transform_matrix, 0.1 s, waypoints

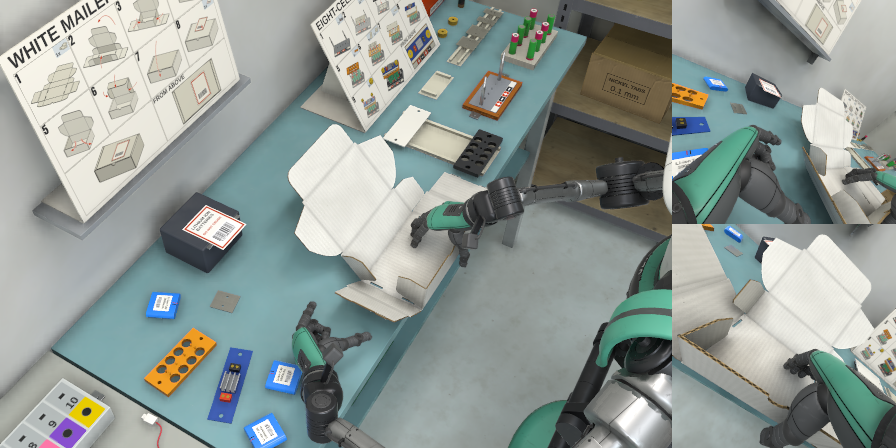R 481 -35 868, -2 -1 -100, 100 0 -2, 91, tips 16 -3 124, 21 102 125, 4 102 125, -13 103 122, -28 102 104. L 551 245 920, -7 -94 -34, -100 7 2, 72, tips 15 12 123, 15 -106 124, 6 -43 74, -10 -40 66, -22 -39 59. Base. Camera 143 902 2062, 35 -56 -75, -85 -52 -1
right matrix: -0.001 1.000 -0.019 0.481 1.000 0.001 -0.007 -0.035 -0.007 -0.019 -1.000 0.868; gripper: 0.091; thumb: 0.016 -0.003 0.124; index: 0.021 0.102 0.125; middle: 0.004 0.102 0.125; ring: -0.013 0.103 0.122; little: -0.028 0.102 0.104
left matrix: -0.007 -0.998 -0.069 0.551 -0.340 0.067 -0.938 0.245 0.940 0.017 -0.340 0.920; gripper: 0.072; thumb: 0.015 0.012 0.123; index: 0.015 -0.106 0.124; middle: 0.006 -0.043 0.074; ring: -0.010 -0.040 0.066; little: -0.022 -0.039 0.059
base: 0.000 0.000 0.000

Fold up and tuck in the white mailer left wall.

right matrix: -0.003 0.999 -0.055 0.480 1.000 0.002 -0.011 -0.035 -0.011 -0.055 -0.998 0.859; gripper: 0.089; index: 0.022 0.102 0.125; middle: 0.005 0.100 0.128; ring: -0.013 0.103 0.121
left matrix: 0.011 -1.000 -0.020 0.592 -0.292 0.016 -0.956 0.225 0.957 0.016 -0.291 0.910; gripper: 0.071; thumb: 0.016 0.012 0.123; index: 0.015 -0.106 0.123; ring: -0.010 -0.041 0.066; little: -0.021 -0.039 0.059
base: -0.001 0.000 0.000
